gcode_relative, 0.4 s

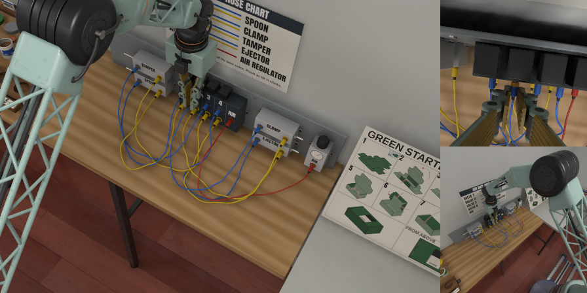R 894 -54 966, -1 0 -100, -10 -100 0, 11. Base. Camera 33 -484 2098, 54 20 -82, 42 -91 5

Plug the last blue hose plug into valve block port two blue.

G91 G1 X11.3 Y-1.2 Z0.0 A0.0 B0.0 C0.0 S0.1
